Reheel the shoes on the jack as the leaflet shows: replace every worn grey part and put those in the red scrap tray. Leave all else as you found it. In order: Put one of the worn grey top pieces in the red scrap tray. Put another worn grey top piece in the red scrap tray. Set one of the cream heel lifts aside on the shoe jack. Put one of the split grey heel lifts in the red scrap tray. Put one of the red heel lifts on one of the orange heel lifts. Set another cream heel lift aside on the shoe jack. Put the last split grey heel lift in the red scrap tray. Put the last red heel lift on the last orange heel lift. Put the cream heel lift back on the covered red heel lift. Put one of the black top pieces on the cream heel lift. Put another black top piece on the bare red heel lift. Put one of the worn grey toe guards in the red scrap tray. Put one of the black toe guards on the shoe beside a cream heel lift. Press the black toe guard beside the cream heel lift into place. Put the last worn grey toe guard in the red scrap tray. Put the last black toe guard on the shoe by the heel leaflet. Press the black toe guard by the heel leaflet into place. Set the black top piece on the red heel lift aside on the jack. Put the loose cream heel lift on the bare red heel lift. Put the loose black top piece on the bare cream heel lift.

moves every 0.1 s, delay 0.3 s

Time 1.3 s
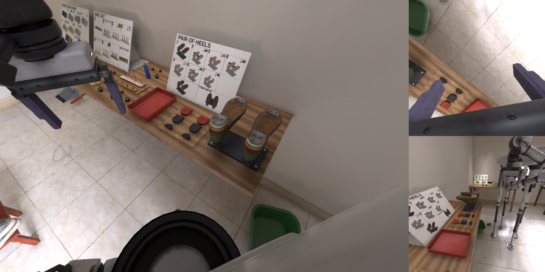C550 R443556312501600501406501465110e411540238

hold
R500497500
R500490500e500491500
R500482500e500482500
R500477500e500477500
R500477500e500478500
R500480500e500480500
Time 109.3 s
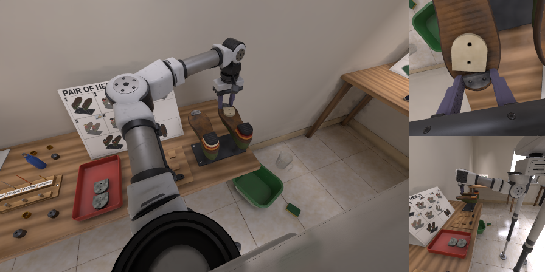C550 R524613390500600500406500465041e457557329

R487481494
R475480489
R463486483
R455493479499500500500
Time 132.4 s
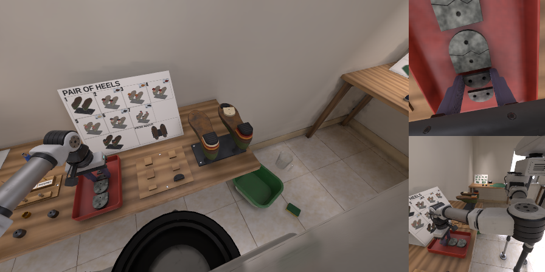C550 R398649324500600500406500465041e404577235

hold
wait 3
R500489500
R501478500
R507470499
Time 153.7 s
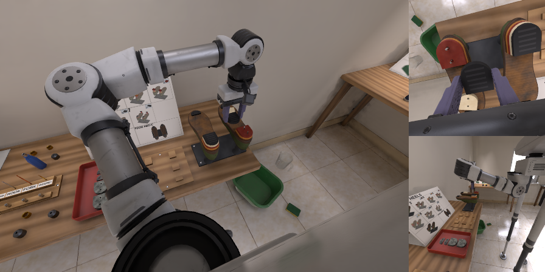C550 R523597355501600500406501465046e441546316

R469525508
R481528505
R492523502
R498516500
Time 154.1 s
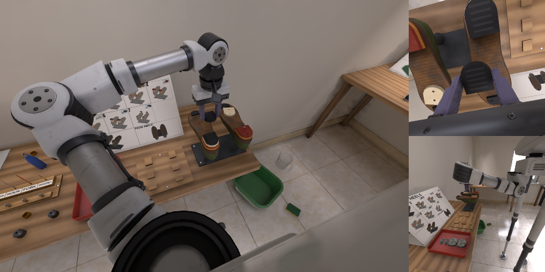C550 R506600360501600500406501465046e430551308

R500511500
R500508500
hold
R500501500
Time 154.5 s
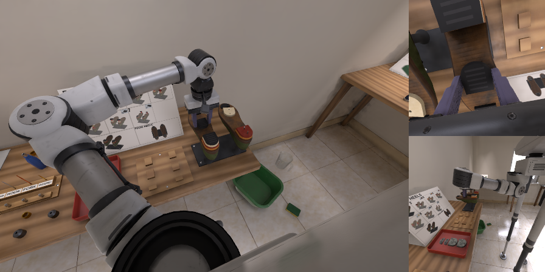C550 R499611361500600500406500465046e427556306

hold
hold
R500500500500500500518
hold
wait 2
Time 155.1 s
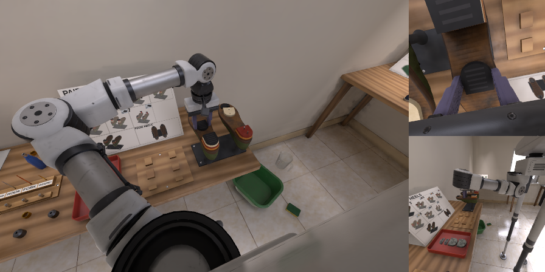C550 R499614361500600500406500465046e427557306

hold
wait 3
R500491500
R502483502500501500500
R513479509500504500500
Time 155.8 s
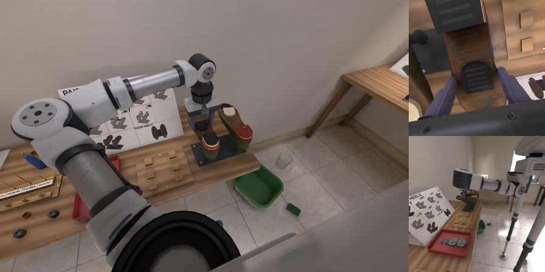C550 R499614361500600500406500465064e427557306

R526479518500508500500
R536485527500510500500
R542492531500510500500
R543498531500509500500
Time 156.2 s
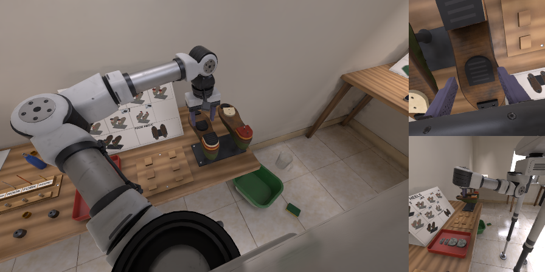C549 R500609362500600500406500466064e429554308

R540502529500509500500
R530505522501510500500
R519507515501510500500
R509505508
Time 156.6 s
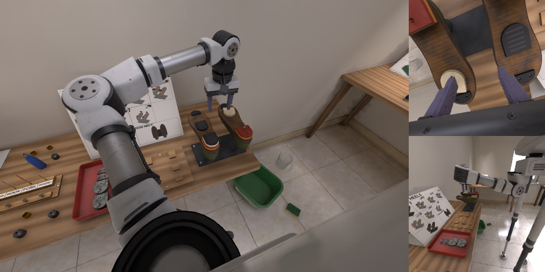C550 R518603375500600499402500482064e445553321

hold
hold
hold
R501510499
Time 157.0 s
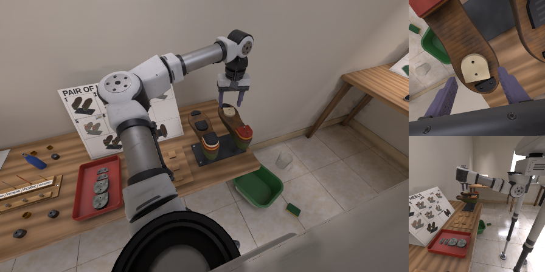C550 R527605382500600499400500494064e455555328

R502518498
R501519499
R500514500
R500507500
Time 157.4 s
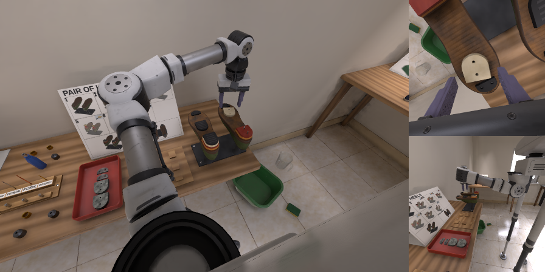C549 R528607382500600500400500494064e455556328

hold
hold
R500500500500500500475
hold
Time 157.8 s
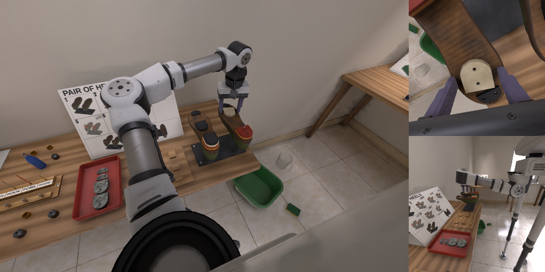C550 R528613382500600500400500494064e455559328

hold
hold
hold
hold
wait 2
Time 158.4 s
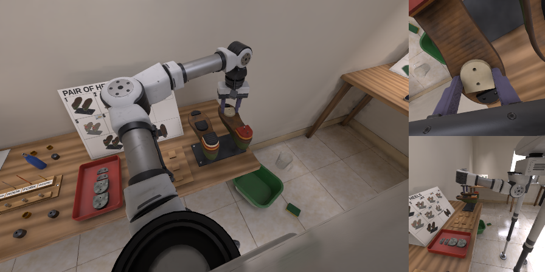C550 R528613382500600500400500494047e455559328

R500491500
R501482498500499500504
R504475491500496500500
R507473481500493500500
R511476470500491500500
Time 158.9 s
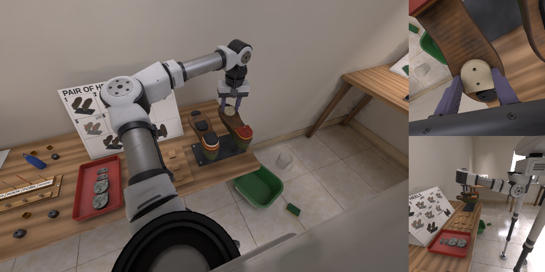C550 R528610382500600500400500493046e455558328

R514481460500490500500
R516488455500490500500
R516495455499491500500e497486493
R514503460499491500500
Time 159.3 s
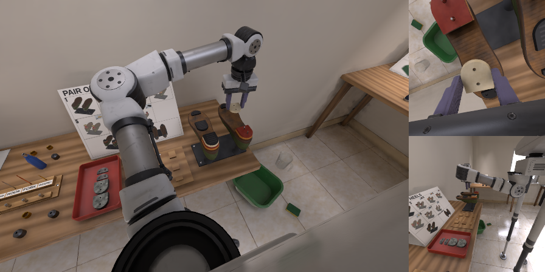C550 R532600372500600500402500483046e454552326

R511510468499491500500
R507514482499494500500
R502514494
R500509500
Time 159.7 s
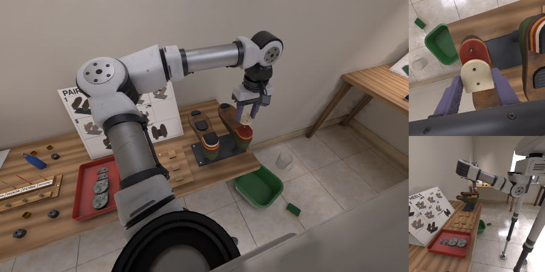C549 R538599354500600500405500469046e453546323

hold
R500501500
hold
hold
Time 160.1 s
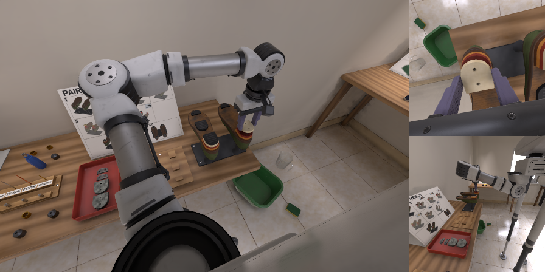C550 R539603351500600499406500465046e453547324

R500502500
R499504499
R499505499
R500505499
R501505500
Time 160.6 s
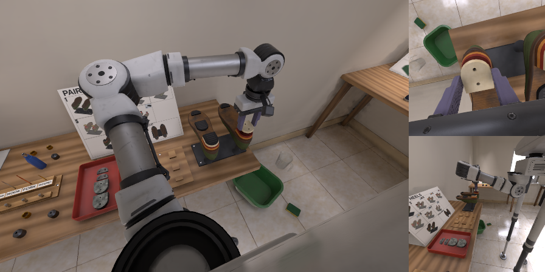C550 R539604351500600500406500465046e453547324

R500505500
R500505500
R500505500
R500504500
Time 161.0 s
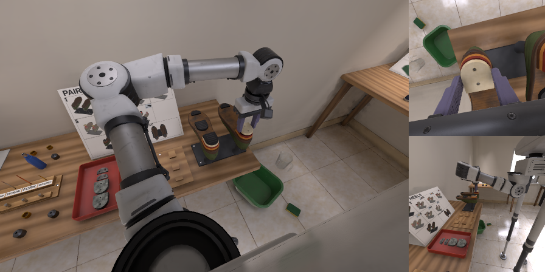C550 R539606350500600500406500465046e452548324

hold
hold
R500500500
hold
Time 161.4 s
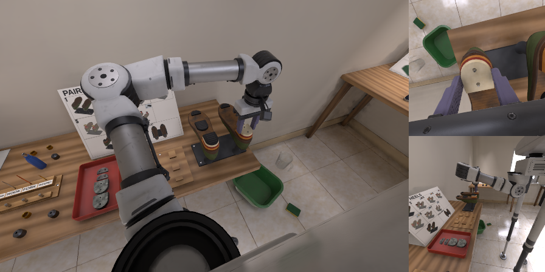C549 R539608350500600500406500466046e452549324

hold
hold
R500500500500500500518
hold
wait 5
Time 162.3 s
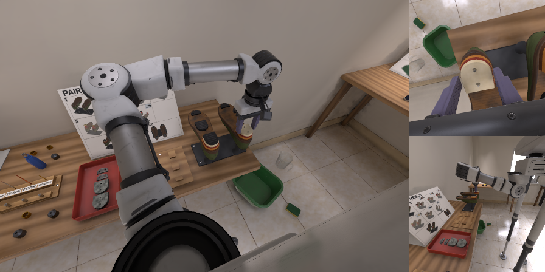C550 R539607350500600500406500466059e452549324

hold
R500489500
R498478501
R486476504
R471481508
R459488512
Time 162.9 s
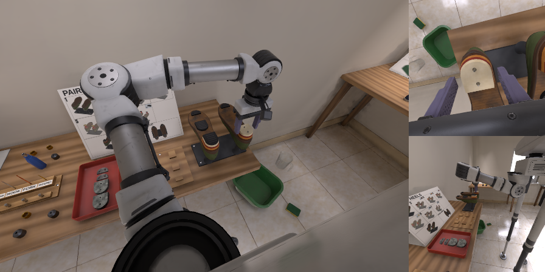C550 R539607350500600499406500466064e452548324

R452495513
R450501514
R450505514
R454509513
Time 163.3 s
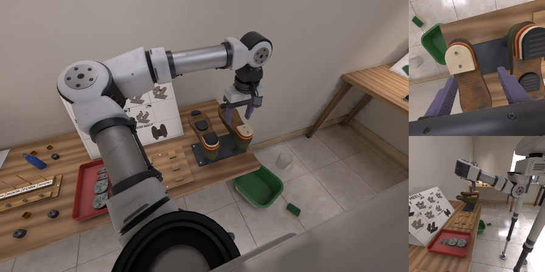C550 R528597354500600500406500466064e445546318

R460513511
R473516507
R486516504
R495510501
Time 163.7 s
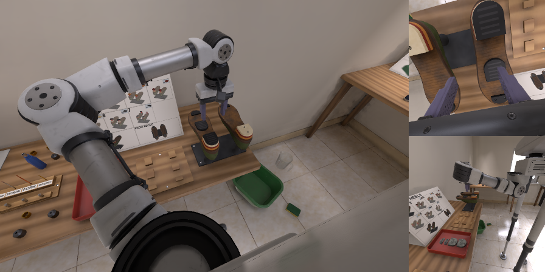C550 R509599359500600500406500466064e432550309

hold
hold
R500500500
R500502500
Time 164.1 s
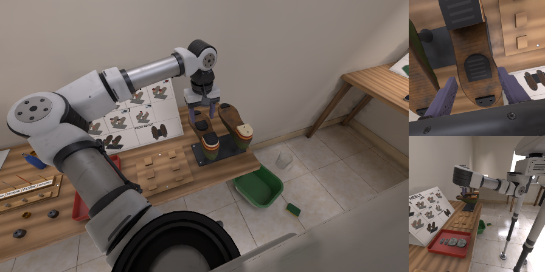C550 R499605362500600500406500466064e428554306

R500510500
R500517499
R500518499
R500514500
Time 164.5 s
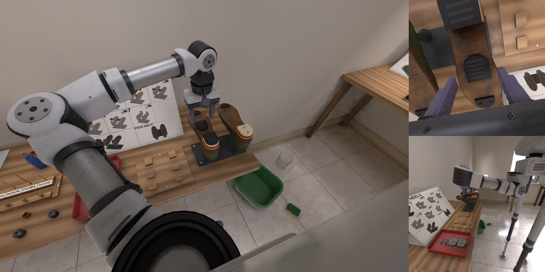C550 R499606362500600500406500466064e428554306

R500507500
hold
hold
R500500500500500500469
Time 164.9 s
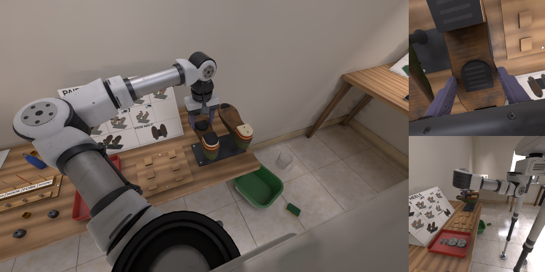C550 R499613362500600500406500465064e427557306

hold
hold
hold
hold
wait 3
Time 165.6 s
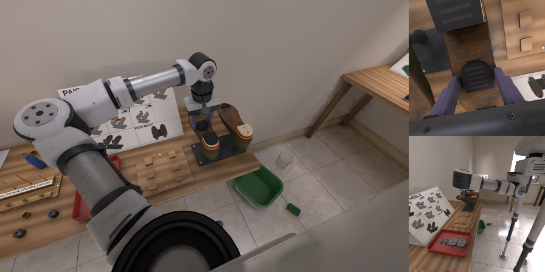C550 R499613362500600500406500465047e427557306

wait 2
R500491500
R501482500
R507474498
R515470496
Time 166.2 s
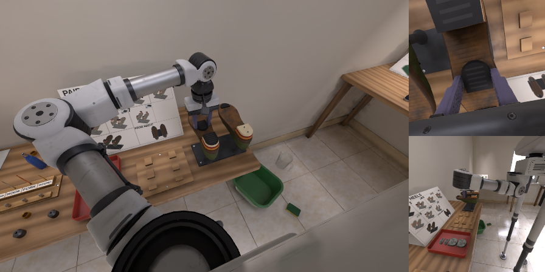C550 R499613362500600500406500465044e427557306

R527473493
R538480490
R545488489
R547493488
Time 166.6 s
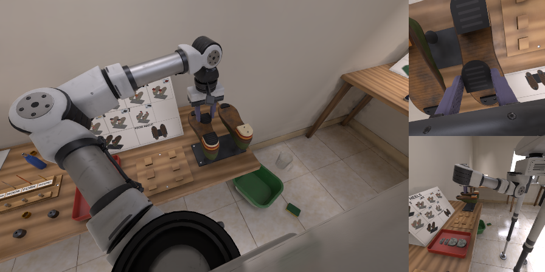C550 R503601360500600500406500465044e429552307

R547498488
R546503488
R541508489
R532512491
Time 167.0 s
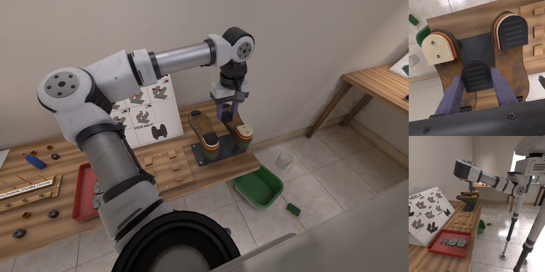C550 R522596355499600500406499465044e440547315

R518514495
R506514498
R500509500
hold
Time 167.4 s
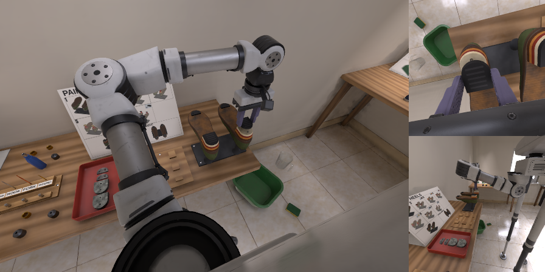C550 R538600351499600499406499466044e452546323

hold
hold
R500502500
R499504499
R499505499
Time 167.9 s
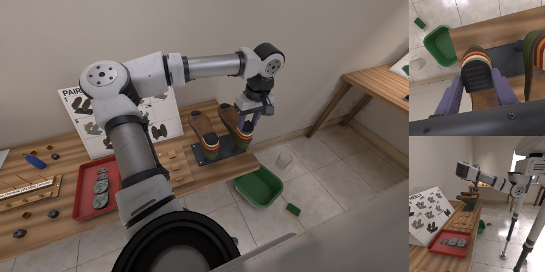C550 R539603351500600499406500465045e452548324

R500505499
R500503500
R500501500
hold
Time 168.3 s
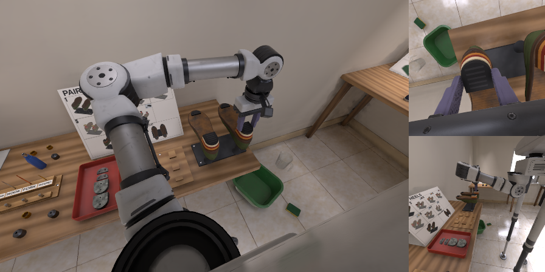C550 R539605350500600499406500465045e452548324

hold
R500501500
R500504500
R500506500
R500508500
R500511500500500500500
R500513500
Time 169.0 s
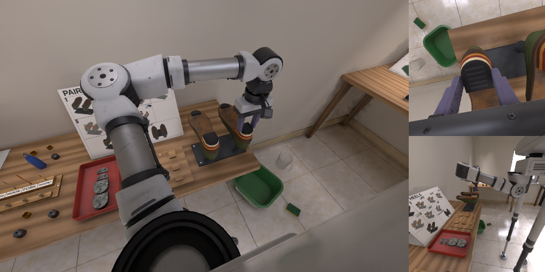C549 R539606351500600500406500465045e452549324

R500515499
R500501501
R500501500
hold
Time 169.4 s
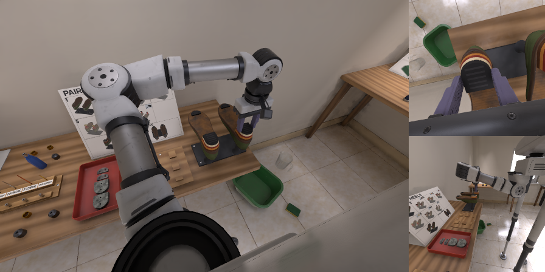C549 R539606351500600500406500465045e452549325

hold
hold
hold
R500500499
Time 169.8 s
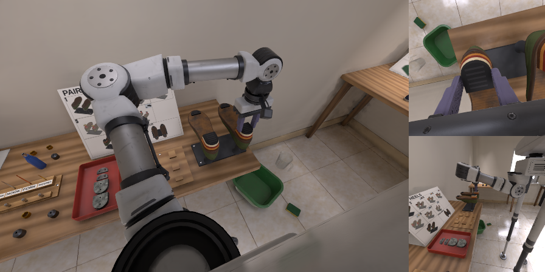C549 R539606351500600500406500465045e452549324

R500499499
R500498499
hold
hold
R500500499
R500502499
hold
hold
R500500500
hold
hold
hold
R500500500500500500518
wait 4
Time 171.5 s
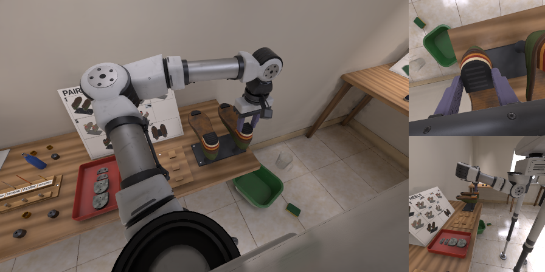C550 R539606351500600500406500465045e452549324

hold
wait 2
R500490500500500500540
R500479499500500500540
R501465497500500500540
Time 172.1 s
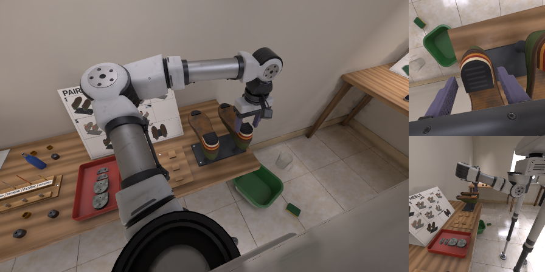C550 R539606351500600500406500465063e452549324

R502456496500500500540
R503453494500500500540
R503457491500500500527
R503468491
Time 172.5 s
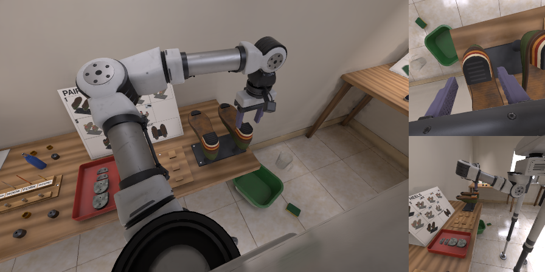C550 R539597350500600500406500465069e452545323

R503479493
R502490497
R500497499
R500500500
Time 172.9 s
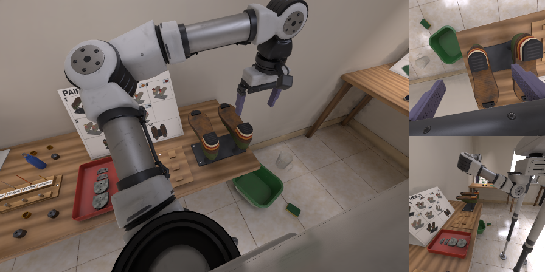C549 R540579347500600500406500465110e455537320

hold
hold
hold
hold
